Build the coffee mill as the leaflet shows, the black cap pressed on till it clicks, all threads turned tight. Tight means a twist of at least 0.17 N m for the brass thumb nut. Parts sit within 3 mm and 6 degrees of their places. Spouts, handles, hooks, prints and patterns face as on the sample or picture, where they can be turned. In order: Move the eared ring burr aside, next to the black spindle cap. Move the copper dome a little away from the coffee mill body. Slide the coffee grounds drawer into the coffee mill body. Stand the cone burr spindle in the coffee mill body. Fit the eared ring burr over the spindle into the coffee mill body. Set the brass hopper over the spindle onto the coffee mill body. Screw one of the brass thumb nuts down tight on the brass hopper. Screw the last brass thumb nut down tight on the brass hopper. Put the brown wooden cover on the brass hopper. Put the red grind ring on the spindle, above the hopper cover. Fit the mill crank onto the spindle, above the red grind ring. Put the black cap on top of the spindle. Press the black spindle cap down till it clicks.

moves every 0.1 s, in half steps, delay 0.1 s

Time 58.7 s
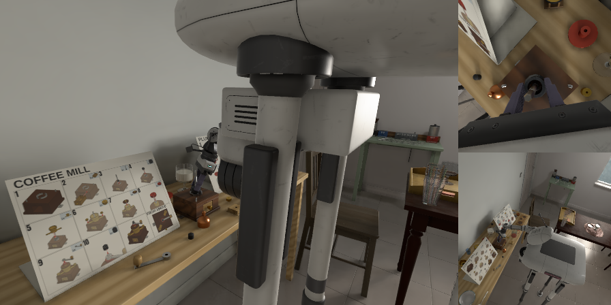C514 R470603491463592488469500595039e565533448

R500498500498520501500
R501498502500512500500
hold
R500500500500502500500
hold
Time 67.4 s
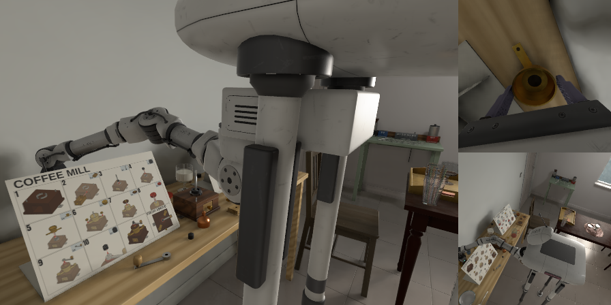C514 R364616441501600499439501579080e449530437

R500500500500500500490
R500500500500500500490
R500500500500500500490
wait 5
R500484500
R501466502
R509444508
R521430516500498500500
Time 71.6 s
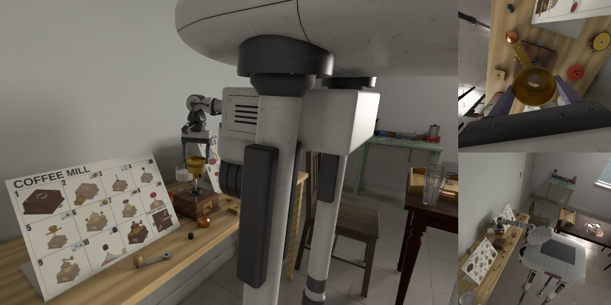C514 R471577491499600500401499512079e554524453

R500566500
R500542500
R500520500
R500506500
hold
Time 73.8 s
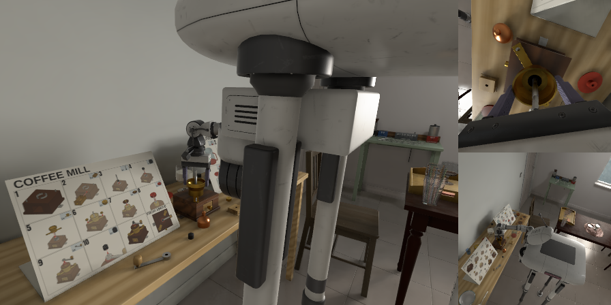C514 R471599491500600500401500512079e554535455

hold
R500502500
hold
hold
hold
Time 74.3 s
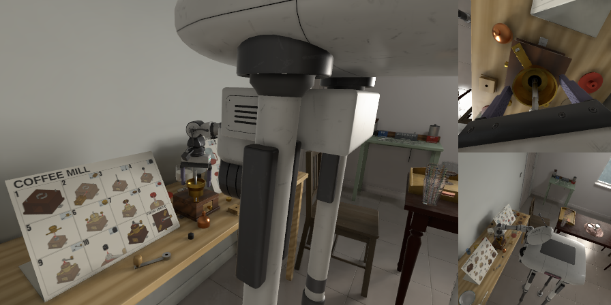C514 R471599491500600500401500512096e554535455

hold
R500486500
R501470502
R506458508500504500500
R516452515500510500479
R536462533500516500500
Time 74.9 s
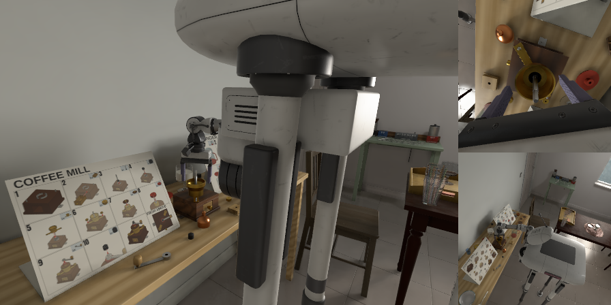C514 R472594491500600500401500513096e554532455

R554480551500522500460
R568504558500524500460
R572524554500526500460
R572544547500526500460
R569558541500526500469
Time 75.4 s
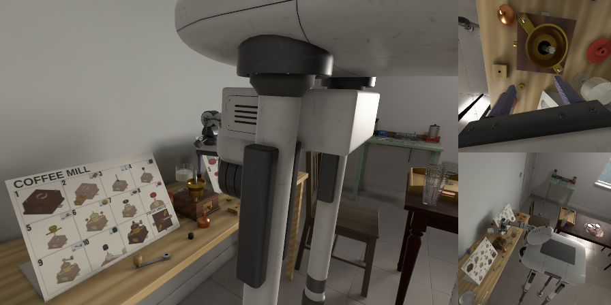C514 R486591504500600500405500532070e560531451

R565566534500526500500
R560570530502524499500
R546570524502522499500
R536568517500520500500
R519554510500516500500
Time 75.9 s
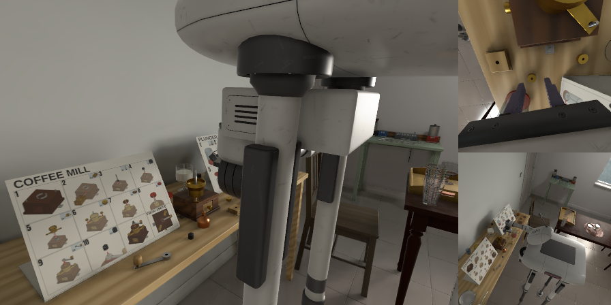C514 R503608512500600500415500553039e566540448

R505536503500510500500
R500518500
hold
R500500500
hold
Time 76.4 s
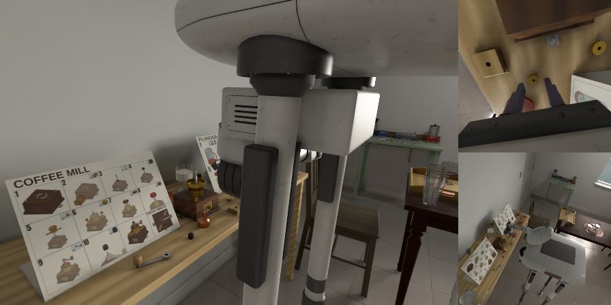C514 R506617514500600500420500560039e567545448

R500500500
R502510499
R503520497
R502528499
R502532499
R500528500
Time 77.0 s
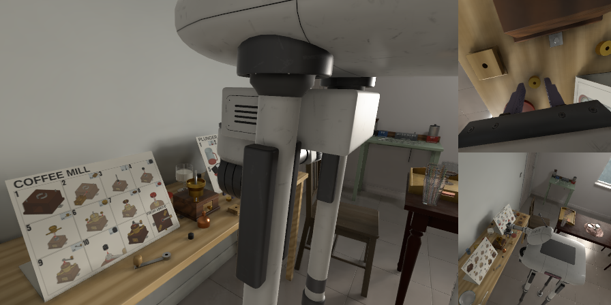C514 R506622513500600500420500560039e567546448

R500522500
R500512500
hold
hold
R500500500500500500461
hold
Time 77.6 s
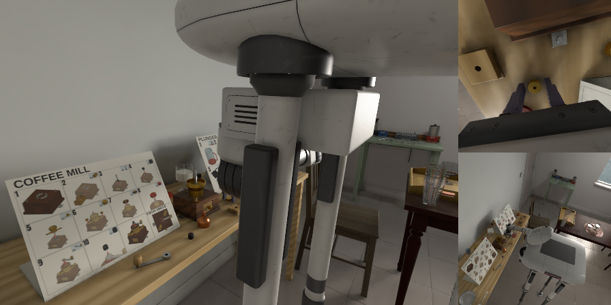C514 R506626513500600500420500560039e566549449

hold
hold
hold
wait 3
R500484500
R499468498
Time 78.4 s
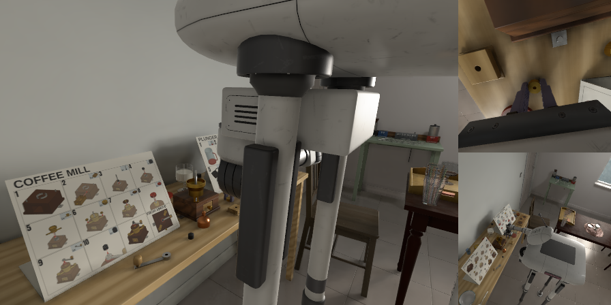C514 R506626513500600500420500560023e566549449

R495450491500494500500
R490436479500488500500
R482428463500478500500
R474428446500470500500
R468430435500468500500
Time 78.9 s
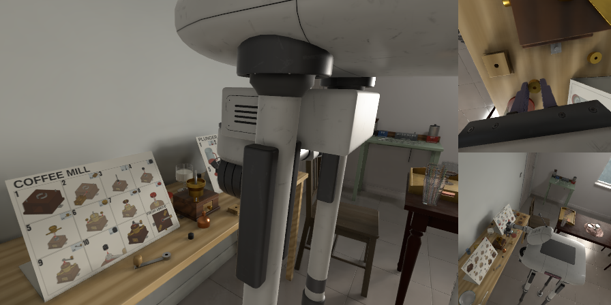C514 R504612509500600500415500552023e569541447

R466434432500468500500
R464438431499468498500
R460442429499468498500
R453450427498466501500
R446464428498466501500
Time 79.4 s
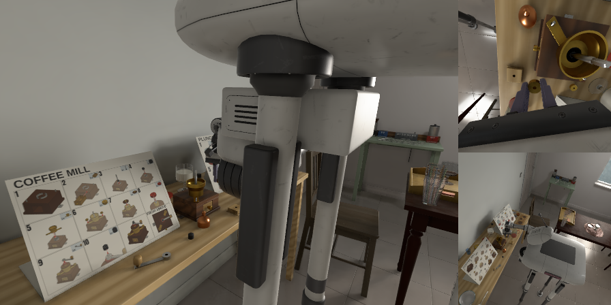C514 R494594490500600501403500524023e571531443

R436488434500468500500
R428512443500468500500e464512531
R435536458500470500500
R449552475498474501500
R471548488498484501500
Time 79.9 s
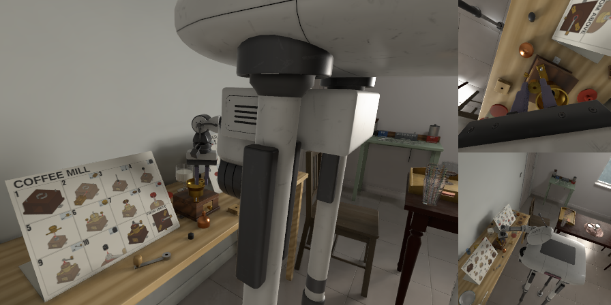C514 R477593474500600501400500494023e564531449

R489536496500492500500
R499518498
hold
hold
hold
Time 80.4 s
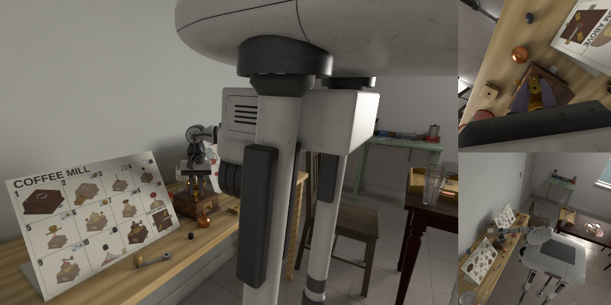C514 R474601473500600500401500485023e561535451

R501502502
R501506502
R501510502
R500510500
R500510500
R498510501
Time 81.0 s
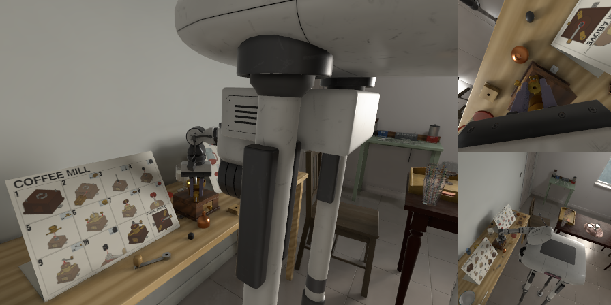C514 R474603473500600500401500486023e561536451

R498510501
R500508500
R500500500
hold
hold
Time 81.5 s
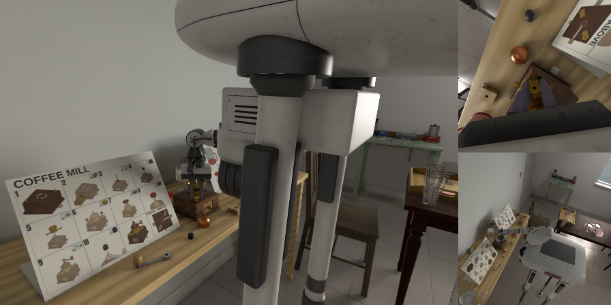C514 R474605473500600500401500485023e561537452

hold
hold
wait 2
R500498500
hold
R500502500
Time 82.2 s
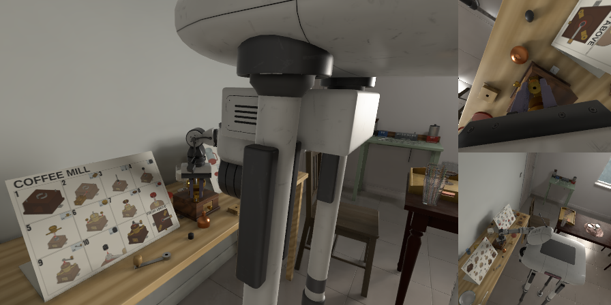C514 R474604473500600500401500485023e561536452

R500506500
R500508500
R500512500
R500510500
R500508500
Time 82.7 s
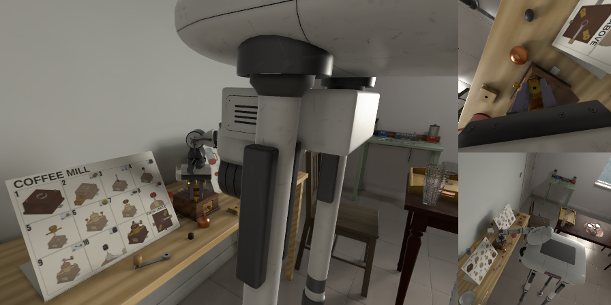C514 R474606473500600500401500485023e561537452

hold
hold
R498502501500544500505
R498502501498586501500
R498502501498604501500
